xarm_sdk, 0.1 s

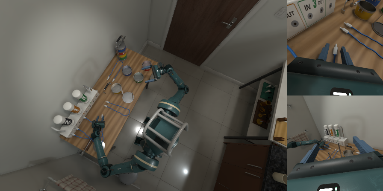R 344 -364 384, 76 65 -7, 65 -76 -1, 110. L 585 92 43, 38 -71 -59, -88 -47 0, 37. Base. Camera 182 92 1375, 9 -28 -95, -90 -44 5
right.set_servo_cartesian([343.9, -363.9, 384.2, -170.3, -85.9, 31.0])
right.set_gripper_position(850)
left.set_servo_cartesian([584.6, 92.0, 42.7, -179.8, -53.6, -62.0])
left.set_gripper_position(288)
base.move(0.0, 0.0, 0.0)

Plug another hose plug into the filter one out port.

left.set_servo_cartesian([582.6, 89.4, 34.7, -179.8, -53.6, -60.5])
